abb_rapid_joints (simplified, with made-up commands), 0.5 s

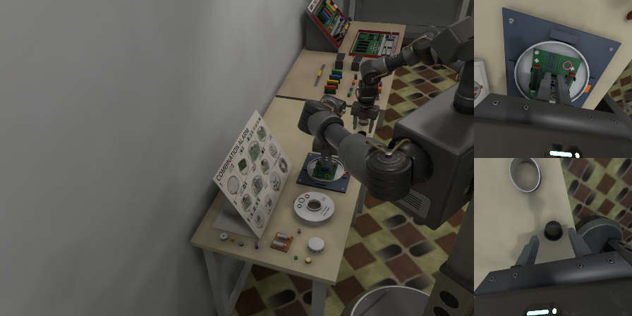R joints 88 29 -124 74 -56 7 23, 587 -321 49, 0 0 -100, -91 -42 0, 58. L joints 81 -13 -117 56 -65 7 104, 536 -40 39, 0 0 -100, -85 -52 0, 11. Torso joints 803. Base. Camera -350 964 1227, 64 -41 -65, -60 -79 -9
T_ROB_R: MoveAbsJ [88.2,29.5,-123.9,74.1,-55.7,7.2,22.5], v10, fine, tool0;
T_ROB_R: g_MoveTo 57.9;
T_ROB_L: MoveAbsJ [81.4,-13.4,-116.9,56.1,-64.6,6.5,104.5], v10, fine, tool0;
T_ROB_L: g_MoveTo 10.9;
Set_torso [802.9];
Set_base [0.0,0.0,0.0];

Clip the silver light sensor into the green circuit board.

T_ROB_R: MoveAbsJ [88.3,29.5,-123.9,74.2,-55.7,7.2,22.6], v10, fine, tool0;
T_ROB_L: MoveAbsJ [81.6,-13.3,-116.7,56.4,-64.8,6.5,104.6], v10, fine, tool0;
T_ROB_L: g_MoveTo 0.1;
